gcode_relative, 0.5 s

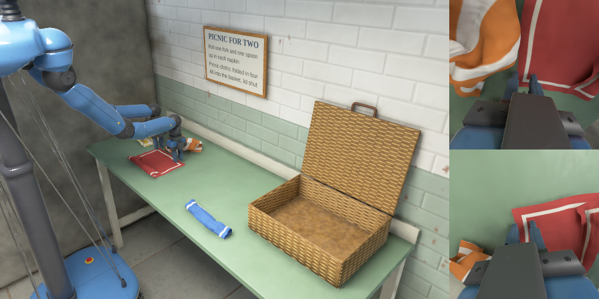R 600 -104 850, 0 0 -100, -100 -1 0, 25. L 605 98 850, 0 0 -100, -100 0 0, 25. Base. Camera -270 -1525 1772, 57 67 -47, 75 -66 -3

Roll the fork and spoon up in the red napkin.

T1 G91 G1 X0.9 Y-0.6 Z-13.3
T2 G91 G1 X1.3 Y1.1 Z-12.3
